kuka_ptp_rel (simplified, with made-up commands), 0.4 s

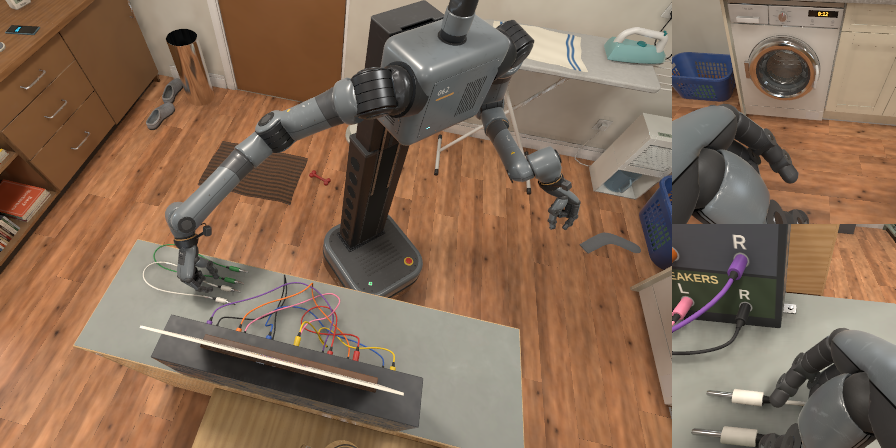R joints -41 40 49 60 97 -55 -19, 64 -743 48, 35 37 -86, 52 -84 -15, 12, tips 17 27 123, 25 66 125, 6 44 75, -13 40 66. L joints -13 25 -26 126 -19 -80 115, 482 239 167, 48 -30 -83, -35 -93 14, 12, tips 17 -27 123, 25 -66 125, 6 -44 75, -13 -40 67. Torso joints 796. Base. Camera 594 -684 1076, -43 31 -85, 52 85 5

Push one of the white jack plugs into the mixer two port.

R: PTP_REL {A1 -0.28, A2 -1.66, A3 -0.93, A4 2.30, A5 -0.98, A6 1.92, A7 1.65}
R: GRIP(8.6)
R: SET_thumb({thumb_x 0.0, thumb_y 2.9, thumb_z 0.0})
R: SET_index({index_x 0.3, index_y -3.1, index_z 0.1})
